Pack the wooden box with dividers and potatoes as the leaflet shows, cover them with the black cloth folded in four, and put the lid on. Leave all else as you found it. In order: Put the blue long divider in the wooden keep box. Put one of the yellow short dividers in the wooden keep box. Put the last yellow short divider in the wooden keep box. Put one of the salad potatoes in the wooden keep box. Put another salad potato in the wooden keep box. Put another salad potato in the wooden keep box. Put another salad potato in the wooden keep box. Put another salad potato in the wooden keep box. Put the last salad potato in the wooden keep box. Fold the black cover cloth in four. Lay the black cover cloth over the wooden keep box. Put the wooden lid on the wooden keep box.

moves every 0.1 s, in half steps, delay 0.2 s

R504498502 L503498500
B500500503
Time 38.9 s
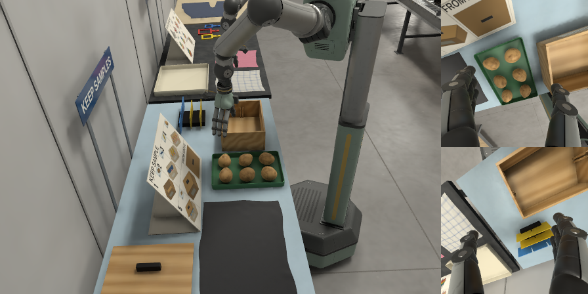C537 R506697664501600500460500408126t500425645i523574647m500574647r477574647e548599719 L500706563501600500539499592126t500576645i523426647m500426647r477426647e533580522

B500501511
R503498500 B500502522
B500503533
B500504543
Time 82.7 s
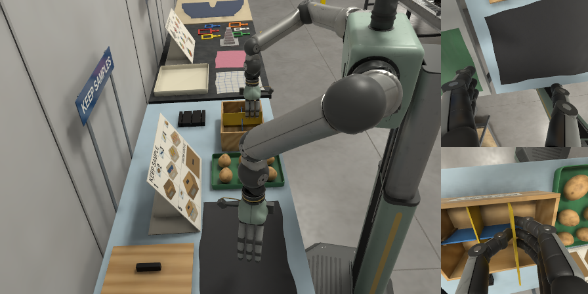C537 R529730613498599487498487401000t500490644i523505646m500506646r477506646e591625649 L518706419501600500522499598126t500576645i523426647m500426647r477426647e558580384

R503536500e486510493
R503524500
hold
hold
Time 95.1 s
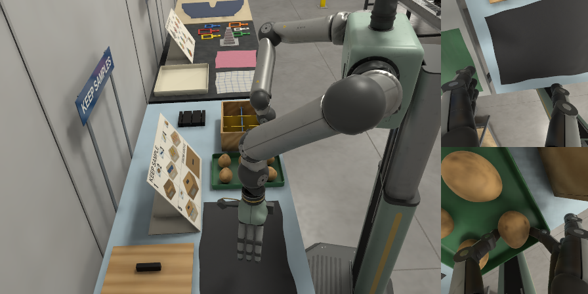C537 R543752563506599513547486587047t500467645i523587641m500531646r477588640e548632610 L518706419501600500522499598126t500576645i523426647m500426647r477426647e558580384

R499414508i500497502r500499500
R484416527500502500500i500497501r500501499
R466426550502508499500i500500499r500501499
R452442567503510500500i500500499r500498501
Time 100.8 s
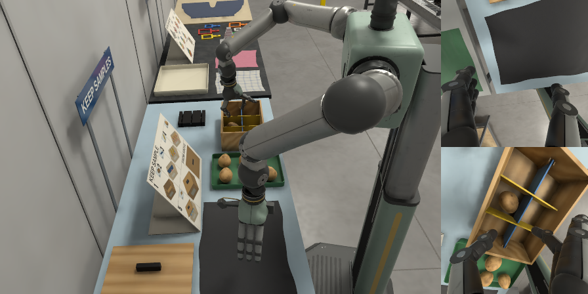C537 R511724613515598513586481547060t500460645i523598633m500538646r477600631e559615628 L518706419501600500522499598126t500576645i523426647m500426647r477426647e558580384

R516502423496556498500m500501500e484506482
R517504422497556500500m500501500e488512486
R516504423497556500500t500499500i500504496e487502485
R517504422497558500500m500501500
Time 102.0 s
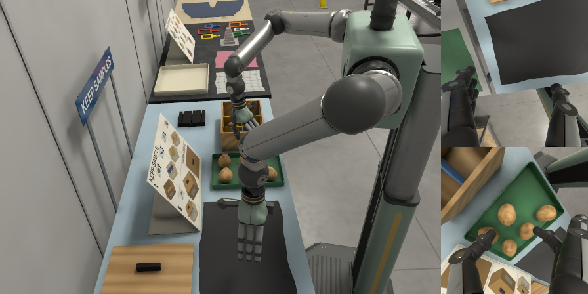C537 R520727563516598486574479436064t500458645i523597634m500540646r477600631e554624622 L518706419501600500522499598126t500576645i523426647m500426647r477426647e558580384

R503498503500500500500
hold
hold
R500524503500494500500i500504497
R498552504500486500500
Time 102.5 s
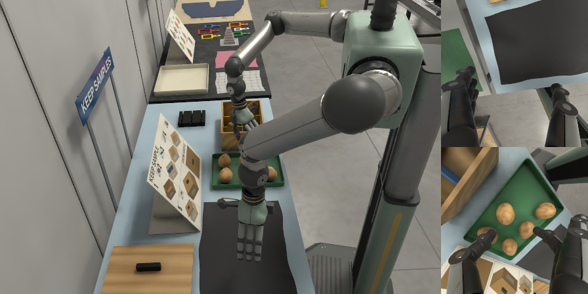C537 R520727563516598486572479434065t500458645i523597634m500540646r477600631e555625622 L518706419501600500522499598126t500576645i523426647m500426647r477426647e558580384

R498566507500484500500e486526475
R497566505498486501500i500504496
R498562504
R503554503501498502500i500504497
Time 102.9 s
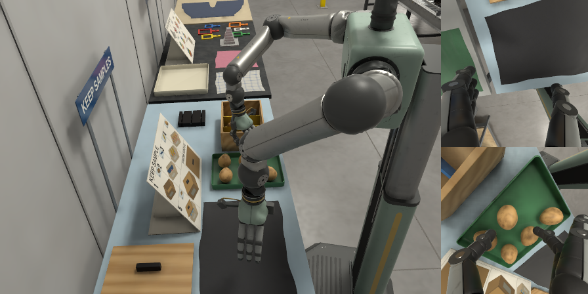C537 R519736564517598487578479440065t500458645i523599632m500540646r477600631e553629618 L518706419501600500522499598126t500576645i523426647m500426647r477426647e558580384

R503550503i500502498
R503544500i500504497
R501524502i500502498
R501508502i500501499
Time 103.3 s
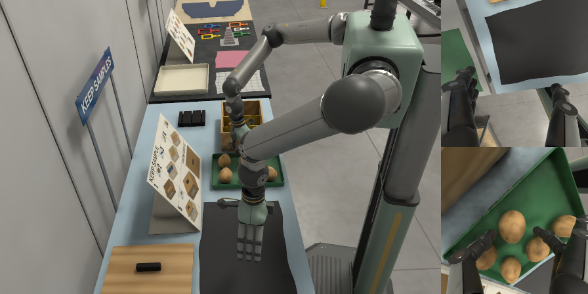C537 R519751564517598488580479443065t500458645i523601630m500540646r477600631e551638613 L518706419501600500522499598126t500576645i523426647m500426647r477426647e558580384

hold
R504498502i500502498
Rt500502500i500502498m500498500r500502498
Rt500505500m500495500
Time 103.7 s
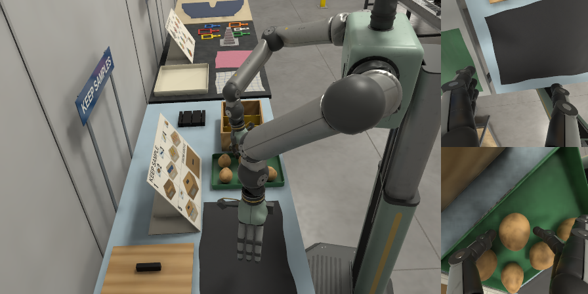C537 R519753564517598488580479443065t500458645i523601631m500540646r477600631e551638613 L518706419501600500522499598126t500576645i523426647m500426647r477426647e558580384

Rt500509500m500491500
Rt500511500m500489500
Rt500501500m500499500
Rt500508499i500501499m500486497r500502498
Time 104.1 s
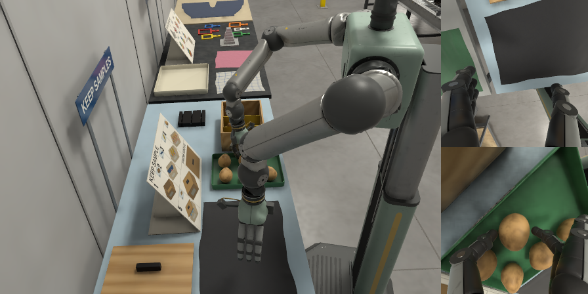C537 R519753564517598488580479443057t500462645i523600631m500536646r477600632e551638613 L518706419501600500522499598126t500576645i523426647m500426647r477426647e558580384

Rt500520495i500498501m500468489r500499501
Rt500532489i500495504m500454479r500496503
Ri500494505m500456480r500494505
Rt500534488i500496503m500455479r500494505
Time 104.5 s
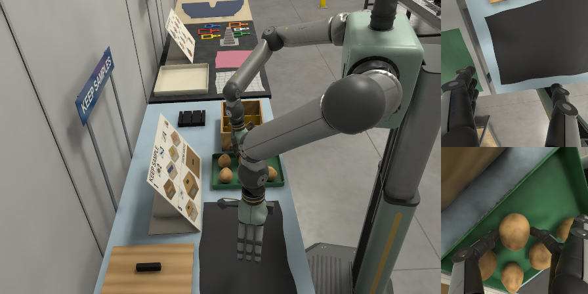C537 R519753564517598488580479443049t500465645i523597634m500531646r477598633e551638613 L518706419501600500522499598126t500576645i523426647m500426647r477426647e558580384

Ri500497502r500493505
Ri500497502m500454479r500496503
hold
R503496500i500497502r500500499
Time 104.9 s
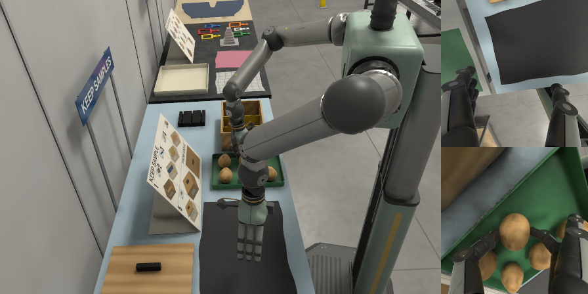C537 R519753564517598488580479443048t500466644i523591638m500532646r477591638e551638613 L518706419501600500522499598126t500576645i523426647m500426647r477426647e558580384

R503480500
R501458502
R503436503r500494503
R505422506
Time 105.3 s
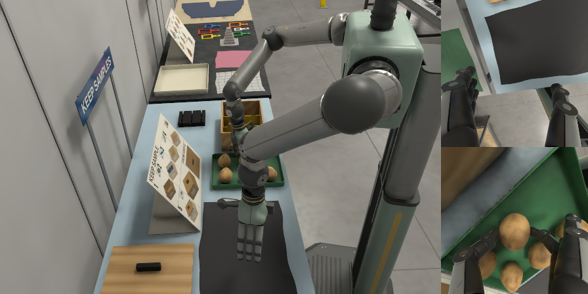C537 R519751564517598488580479443048t500466644i523588640m500532646r477588640e552637614 L518706419501600500522499598126t500576645i523426647m500426647r477426647e558580384

R507414518501502502500r500493504e509446529
R513414536503504503500r500494503
R518422555503506503500
R523438570504508505500
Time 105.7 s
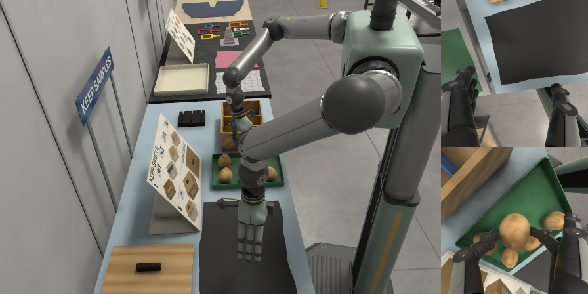C537 R519736566516598489579480442048t500466644i523588641m500532646r477583643e553628620 L518706419501600500522499598126t500576645i523426647m500426647r477426647e558580384

R527454580504510505500
R526466586504510505500
R526486588505508506500
R527504587507508505500e552494539
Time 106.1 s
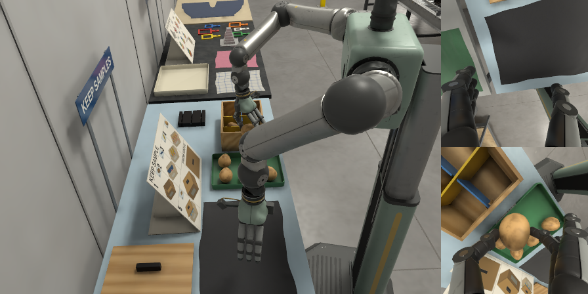C537 R523722580512599491576485437048t500466644i523588641m500532646r477579645e564619632 L518706419501600500522499598126t500576645i523426647m500426647r477426647e558580384

R524512571505508503500e540498529
R516510552503506503500e528500521
R509506529
R503500510
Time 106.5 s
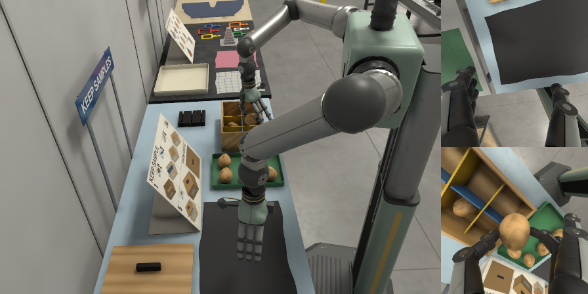C537 R528721598508600494573490432048t500466644i523588641m500532646r477579645e576617642 L518706419501600500522499598126t500576645i523426647m500426647r477426647e558580384

R503498500503500500500
hold
R502498499500500500500
R503498500
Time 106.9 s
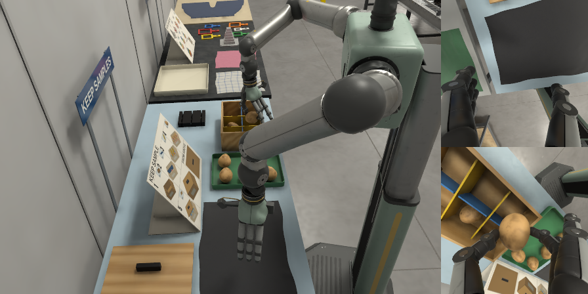C537 R529722602507600495572491431048t500466644i523588641m500532646r477579645e578617643 L518706419501600500522499598126t500576645i523426647m500426647r477426647e558580384

hold
hold
R501518504
R500542506
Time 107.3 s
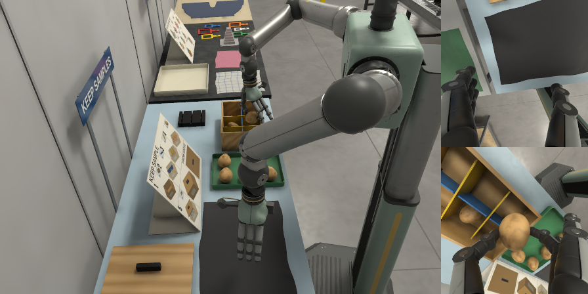C537 R529722602507600495572491431048t500466644i523588641m500532646r477579645e578617643 L518706419501600500522499598126t500576645i523426647m500426647r477426647e558580384

R498558504
R500564503
R501556502
R503546500
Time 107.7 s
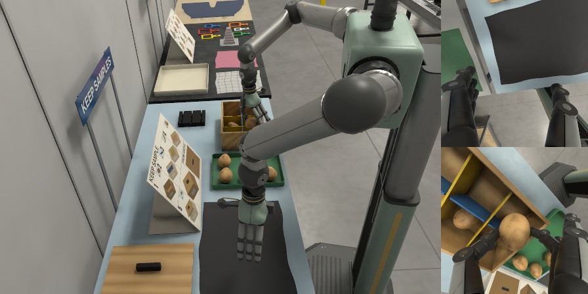C537 R528732603507600495572491431048t500466644i523588641m500532646r477579645e577621642 L518706419501600500522499598126t500576645i523426647m500426647r477426647e558580384

R503538500
R503532500
R501518502
Rt500525493m500464487r500499500
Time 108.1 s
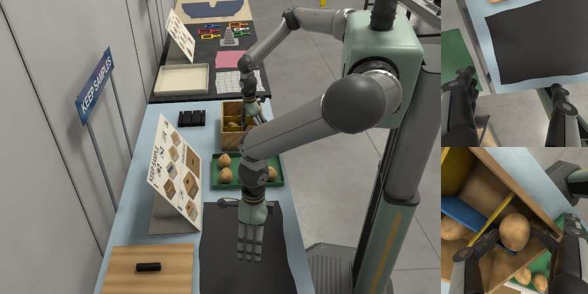C537 R529743603507600495572491431048t500466644i523588641m500532646r477579645e574628640 L518706419501600500522499598126t500576645i523426647m500426647r477426647e558580384

Rt500509498m500487497
R503498500t500499500m500500501r500500501
Rm500500499r500501500
Rt500499500m500500499
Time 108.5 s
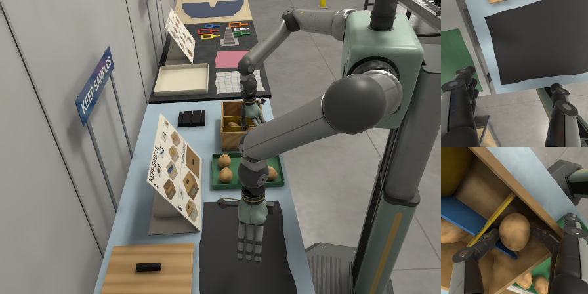C537 R529744603507600495572491431049t500466644i523588641m500533646r477578645e574629640 L518706419501600500522499598126t500576645i523426647m500426647r477426647e558580384

Rt500499500
Rt500499500m500501500
Rr500499500
hold
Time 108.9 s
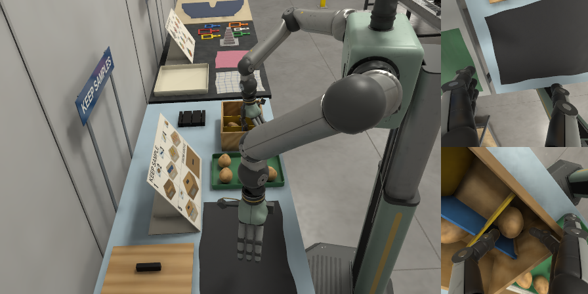C537 R529744603507600495572491431051t500464644i523588641m500533646r477579645e574629640 L518706419501600500522499598126t500576645i523426647m500426647r477426647e558580384

hold
R503474500e500480503
R503446500t500499500m500502500
R503428500t500498500i500505496r500510495
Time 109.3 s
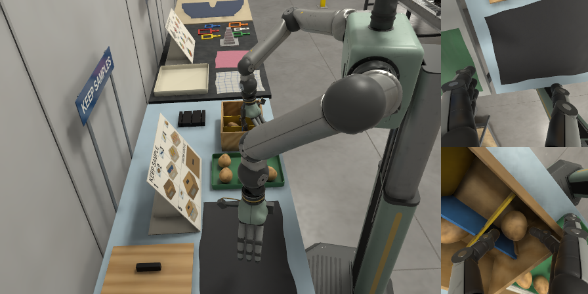C537 R529744603507600495572491431052t500464644i523588641m500533646r477578645e574629640 L518706419501600500522499598126t500576645i523426647m500426647r477426647e558580384

R502420493i500508494m500503501r500514492
R498432467499506498500t500497501i500509493m500504501r500514492
R492454436499514498500i500510492m500502501r500513491
R487478411499520498500t500497500i500508494m500503500r500510493
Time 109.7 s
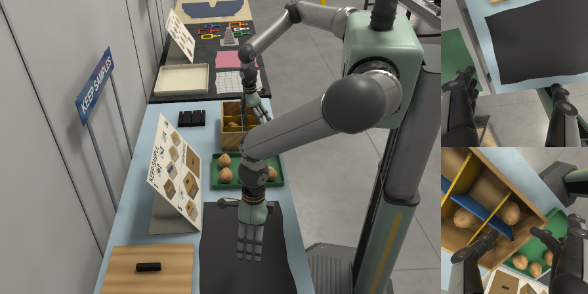C537 R528728601506600495571492430055t500463644i523593637m500536646r477588640e577621642 L519706419501600500522499598126t500576645i523426647m500426647r477426647e558580384

R486498398497522500500m500501500r500509493e444510459
R487506395496522498500t500498500i500503498m500502500e441512453
R488506397496522498500
R488506397497524500500m500502500
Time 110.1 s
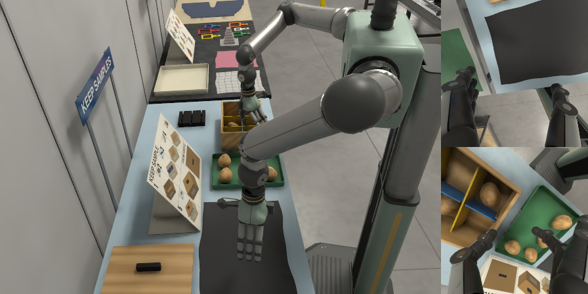C537 R526724582506600492560490421061t500460645i523602630m500538647r477600631e569621636 L518706419501600500522499598126t500576645i523426647m500426647r477426647e558580384

R486504398497524500500t500499500i500501499
R488506397496524498500t500499500
R489506401497522500500t500498500m500501500
R490506411497518500500m500501500
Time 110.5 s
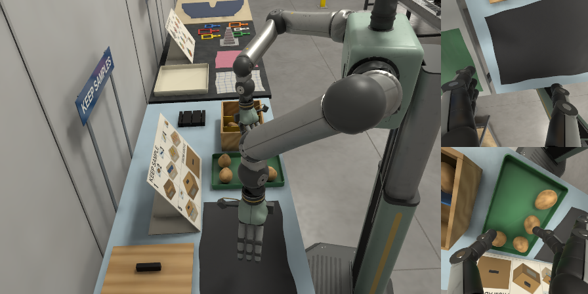C537 R522726558506599489545488411063t500459645i523601630m500540647r477602630e557625624 L518706419501600500522499598126t500576645i523426647m500426647r477426647e558580384

R493504430497516500500t500499500
R497500463e485504473
Re494496490
hold
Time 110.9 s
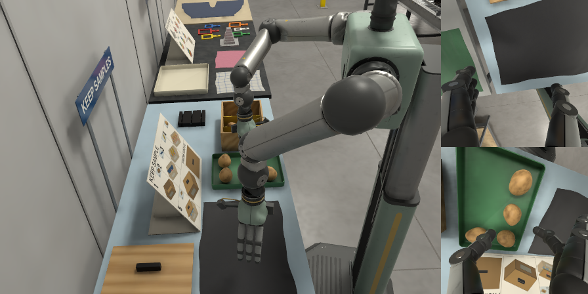C537 R520727540505599487532486406065t500458645i523601630m500540647r477602630e548630612 L518706419501600500522499598126t500576645i523426647m500426647r477426647e558580384

R503500503
hold
hold
hold
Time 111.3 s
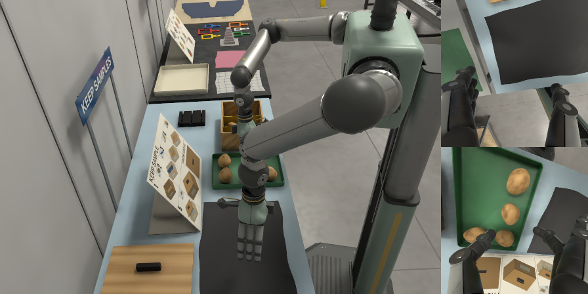C537 R520727540505599487532486406065t500458645i523601630m500540647r477602630e548629611 L518706419501600500522499598126t500576645i523426647m500426647r477426647e558580384

hold
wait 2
R503498503
R503498503
R503498503
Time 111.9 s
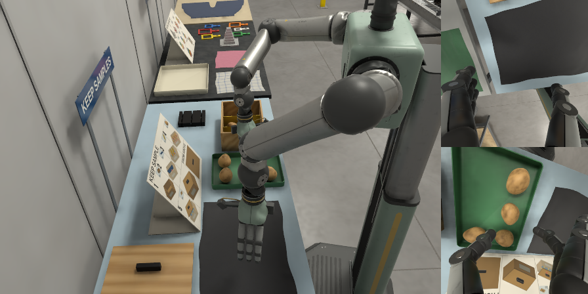C537 R520727540505599487532486406065t500458645i523601630m500540647r477602630e548630611 L518706419501600500522499598126t500576645i523426647m500426647r477426647e558580384

hold
hold
R503524500500502500500
R503550500
R504564499500502500500
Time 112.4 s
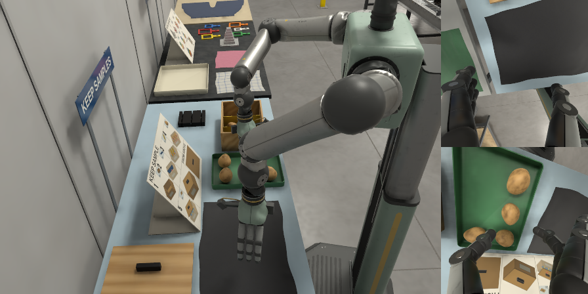C537 R520727540505599487532486406065t500458645i523601630m500540647r477602630e548629611 L518706419501600500522499598126t500576645i523426647m500426647r477426647e558580384

R503566500
R503560500498502501500
R503554500
R504550502
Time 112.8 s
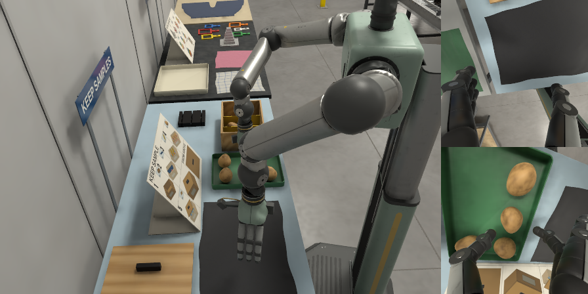C537 R520740540505599487531486406065t500458645i523601630m500541647r477602630e548637608 L518706419501600500522499598126t500576645i523426647m500426647r477426647e558580384

R503544500
R501524502
hold
hold
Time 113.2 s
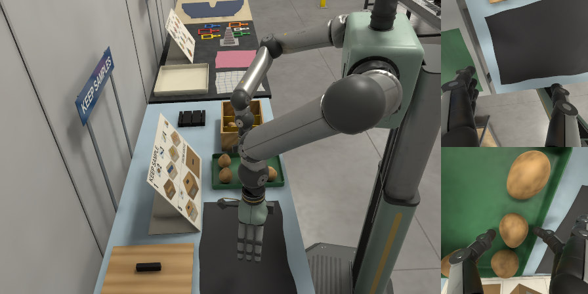C537 R520752540505599487530486406065t500458645i523601630m500541647r477602630e549644606 L518706419501600500522499598126t500576645i523426647m500426647r477426647e558580384

Rt500502500m500498500
Rt500505500m500495500
Rt500509500m500491500
Rt500511500m500489500
Rt500505500i500501499m500497500
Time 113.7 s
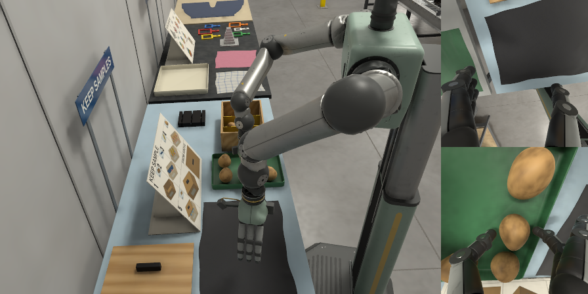C537 R520753540504599487530486406062t500459645i523601630m500539647r477602630e549645606 L518706419501600500522499598126t500576645i523426647m500426647r477426647e558580384

Rt500508498i500500499m500487497r500498501
Rt500519494i500497502m500468489r500494505
R503500500t500530489i500495504m500454479r500494505
Rt500530489i500495504r500494505
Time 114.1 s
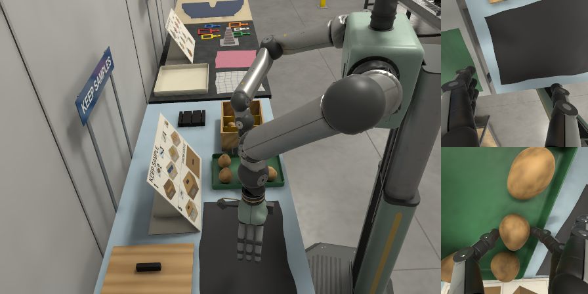C537 R520753540504599487530486406050t500465645i523600632m500533647r477601630e549645606 L518706419501600500522499598126t500576645i523426647m500426647r477426647e558580384

Rt500532488i500496503m500453478r500494505
Rt500532489i500497502r500493505
Ri500498501r500493504
Ri500499500r500493504
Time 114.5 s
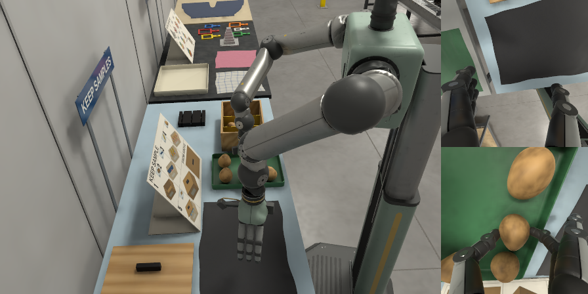C537 R520753540504599487530486406047t500467644i523592638m500532646r477595636e549645606 L518706419501600500522499598126t500576645i523426647m500426647r477426647e558580384

Rr500493504
Rr500493504
R501488502r500493504e494488500
R503468500
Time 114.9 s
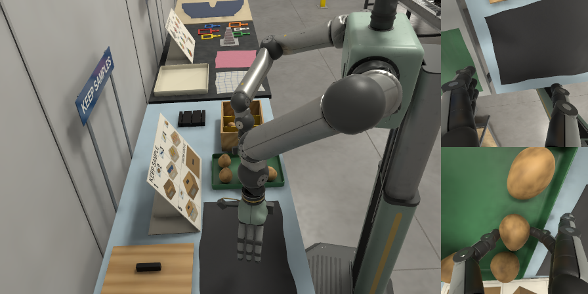C537 R520753540504599487530486406047t500467644i523585643m500532646r477586641e549645606 L518706419501600500522499598126t500576645i523426647m500426647r477426647e558580384

R503444500
R503424503
R504420517500504500500
R506424534500512500500
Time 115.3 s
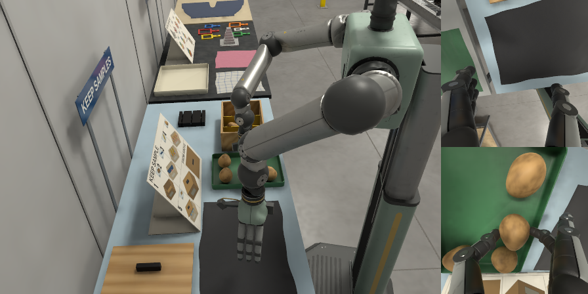C537 R520746539504599487530486406047t500467644i523584643m500532646r477580645e549640607 L518706419501600500522499598126t500576645i523426647m500426647r477426647e558580384

R507438557499522498500
R510454579497528497500e540470565
R510464592497532497500e551470572
R510466594499534498500
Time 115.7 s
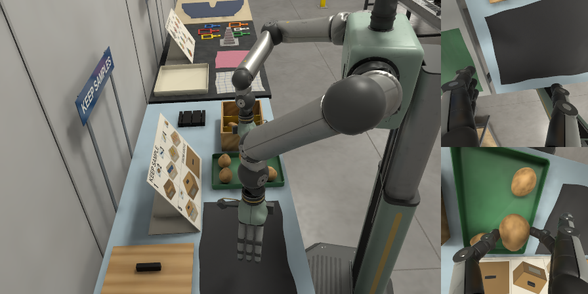C537 R521729549503599486519485403047t500467644i523584643m500532646r477579645e555630621 L518706419501600501522499598126t500576645i523426647m500426647r477426647e558580384

R511466593499534498500
R511468593499534498500
R510474592497534500500
R510480594497534500500
